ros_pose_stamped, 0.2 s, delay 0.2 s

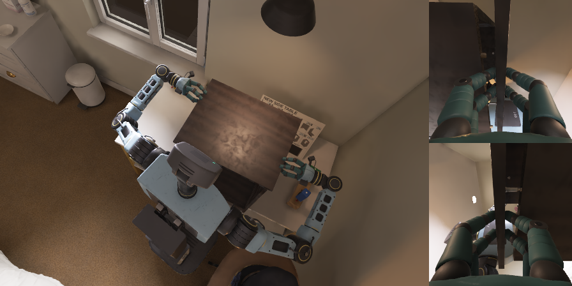R 422 -217 1347, -27 96 1, -1 0 -100, 7, tips 19 -12 131, 19 11 130, -19 12 131, -19 -12 131. L 461 254 1346, 10 -99 0, 1 0 100, 7, tips 19 12 131, 19 -11 130, -19 -11 131, -19 12 131. Base. Camera -126 -163 2448, 36 19 -91, 62 -78 8
right_pose: {position: {x: 0.4218, y: -0.2174, z: 1.3468}, orientation: {x: -0.699, y: -0.093, z: 0.102, w: 0.702}}
right_gripper: {position: 0.0074}
right_thumb: {thumb_x: 0.0186, thumb_y: -0.0122, thumb_z: 0.1306}
right_index: {index_x: 0.0186, index_y: 0.0113, index_z: 0.1301}
right_middle: {middle_x: -0.0186, middle_y: 0.0116, middle_z: 0.1306}
right_ring: {ring_x: -0.0186, ring_y: -0.0117, ring_z: 0.1310}
left_pose: {position: {x: 0.4612, y: 0.2539, z: 1.3456}, orientation: {x: 0.707, y: 0.038, z: 0.033, w: 0.706}}
left_gripper: {position: 0.0074}
left_thumb: {thumb_x: 0.0188, thumb_y: 0.0125, thumb_z: 0.1305}
left_index: {index_x: 0.0186, index_y: -0.0111, index_z: 0.1305}
left_middle: {middle_x: -0.0186, middle_y: -0.0112, middle_z: 0.1306}
left_ring: {ring_x: -0.0186, ring_y: 0.0121, ring_z: 0.1308}
base: {forward: 0.0000, left: 0.0000, turn_left: 0.000}

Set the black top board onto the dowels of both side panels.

right_pose: {position: {x: 0.4212, y: -0.2172, z: 1.3449}, orientation: {x: -0.699, y: -0.091, z: 0.103, w: 0.702}}
right_gripper: {position: 0.0000}
right_thumb: {thumb_x: 0.0189, thumb_y: 0.0217, thumb_z: 0.1087}
right_index: {index_x: 0.0186, index_y: -0.0353, index_z: 0.0794}
right_middle: {middle_x: -0.0186, middle_y: -0.0363, middle_z: 0.0727}
right_ring: {ring_x: -0.0186, ring_y: 0.0373, ring_z: 0.0830}
left_pose: {position: {x: 0.4608, y: 0.2542, z: 1.3434}, orientation: {x: 0.707, y: 0.037, z: 0.035, w: 0.706}}
left_gripper: {position: 0.0000}
left_thumb: {thumb_x: 0.0191, thumb_y: -0.0205, thumb_z: 0.1105}
left_index: {index_x: 0.0186, index_y: 0.0367, index_z: 0.0766}
left_middle: {middle_x: -0.0186, middle_y: 0.0367, middle_z: 0.0737}
left_ring: {ring_x: -0.0186, ring_y: -0.0369, ring_z: 0.0818}
base: {forward: 0.0001, left: -0.0001, turn_left: 0.000}
